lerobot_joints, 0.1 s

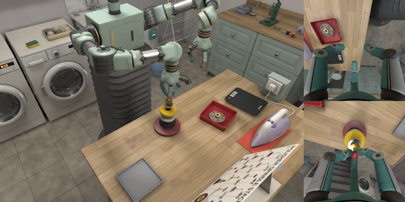R joints 101 11 -95 89 -113 106 -36, 494 6 242, 0 0 -100, -17 -99 0, 13, tips 0 -13 146, 13 7 146, -13 7 146. L joints 124 51 -114 114 -102 103 -120, 433 265 299, 0 0 -100, -83 -56 1, 56, tips 0 35 147, 31 -18 146, -31 -18 147. Torso joints 476. Base. Camera 1085 -547 941, -59 44 -68, 60 80 0
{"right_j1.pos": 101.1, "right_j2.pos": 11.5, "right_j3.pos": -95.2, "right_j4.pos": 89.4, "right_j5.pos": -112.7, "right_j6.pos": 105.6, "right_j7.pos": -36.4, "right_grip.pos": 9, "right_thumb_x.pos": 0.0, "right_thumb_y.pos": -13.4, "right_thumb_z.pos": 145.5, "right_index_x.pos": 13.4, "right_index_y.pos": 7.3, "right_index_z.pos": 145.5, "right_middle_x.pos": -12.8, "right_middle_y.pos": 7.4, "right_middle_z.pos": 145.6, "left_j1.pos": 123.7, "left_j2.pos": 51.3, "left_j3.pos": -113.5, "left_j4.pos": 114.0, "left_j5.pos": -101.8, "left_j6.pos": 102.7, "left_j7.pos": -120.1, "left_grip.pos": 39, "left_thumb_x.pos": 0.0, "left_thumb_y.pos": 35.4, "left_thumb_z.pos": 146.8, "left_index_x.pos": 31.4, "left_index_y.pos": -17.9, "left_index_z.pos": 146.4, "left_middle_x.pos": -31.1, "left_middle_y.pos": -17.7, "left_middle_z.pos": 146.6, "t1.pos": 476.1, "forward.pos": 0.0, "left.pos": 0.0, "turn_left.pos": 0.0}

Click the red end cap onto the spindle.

{"right_j1.pos": 100.7, "right_j2.pos": 11.6, "right_j3.pos": -95.3, "right_j4.pos": 89.6, "right_j5.pos": -113.0, "right_j6.pos": 105.3, "right_j7.pos": -36.2, "right_grip.pos": 0, "right_thumb_x.pos": 0.0, "right_thumb_y.pos": -9.2, "right_thumb_z.pos": 143.3, "right_index_x.pos": 6.8, "right_index_y.pos": 3.9, "right_index_z.pos": 142.4, "right_middle_x.pos": -5.5, "right_middle_y.pos": 3.3, "right_middle_z.pos": 142.0, "left_j1.pos": 123.7, "left_j2.pos": 51.2, "left_j3.pos": -113.5, "left_j4.pos": 114.0, "left_j5.pos": -101.8, "left_j6.pos": 102.7, "left_j7.pos": -120.1, "left_grip.pos": 39, "left_thumb_x.pos": 0.0, "left_thumb_y.pos": 35.1, "left_thumb_z.pos": 146.6, "left_index_x.pos": 31.9, "left_index_y.pos": -17.9, "left_index_z.pos": 146.4, "left_middle_x.pos": -31.1, "left_middle_y.pos": -17.8, "left_middle_z.pos": 146.5, "t1.pos": 476.1, "forward.pos": 0.1, "left.pos": -0.2, "turn_left.pos": 0.0}
